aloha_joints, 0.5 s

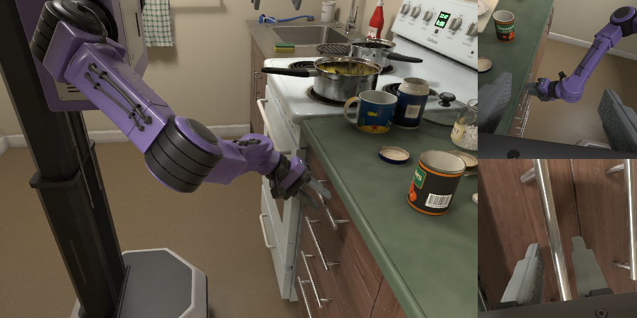R joints 57 45 81 101 -23 78 165, 564 -206 800, 78 -18 -60, -61 0 -79, 33. L joints 143 48 44 107 16 -53 119, 482 57 1223, 4 -89 -46, -100 -6 3, 94. Torso joints 795. Camera 296 -871 1343, 8 85 -52, 100 -10 0
[2.496, 0.837, 0.766, 1.875, 0.288, -0.927, 2.074, 1.00, 0.989, 0.778, 1.415, 1.763, -0.402, 1.370, 2.872, 0.35, 0.795]

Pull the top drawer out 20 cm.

[2.496, 0.837, 0.766, 1.875, 0.288, -0.928, 2.074, 1.00, 0.984, 0.762, 1.422, 1.720, -0.387, 1.326, 2.886, 0.00, 0.795]
